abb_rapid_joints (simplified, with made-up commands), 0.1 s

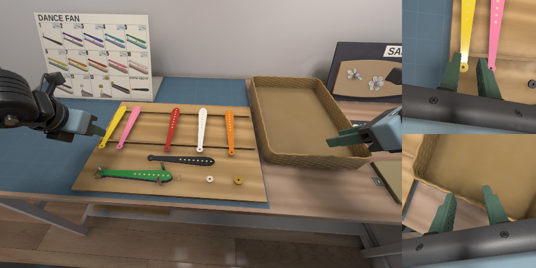R joints 6 115 20 125 -81 41 12, 489 -310 121, 42 29 -86, 56 -83 -1, 39. L joints 107 71 -73 126 -113 75 49, 509 315 81, 46 -7 -88, -12 -99 1, 24. Torso joints 336. Base. Camera 215 4 433, 65 4 -76, 6 -100 0
T_ROB_R: MoveAbsJ [6.4,115.3,20.2,125.3,-81.3,40.9,12.1], v10, fine, tool0;
T_ROB_R: g_MoveTo 39.5;
T_ROB_L: MoveAbsJ [106.8,71.3,-73.3,125.9,-112.8,75.4,48.6], v10, fine, tool0;
T_ROB_L: g_MoveTo 24.0;
Set_torso [335.8];
Set_base [0.0,0.0,0.0];

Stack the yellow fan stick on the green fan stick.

T_ROB_R: MoveAbsJ [6.4,115.2,20.1,125.3,-81.3,40.9,12.1], v10, fine, tool0;
T_ROB_L: MoveAbsJ [106.8,69.6,-73.2,125.2,-115.0,78.3,54.4], v80, fine, tool0;
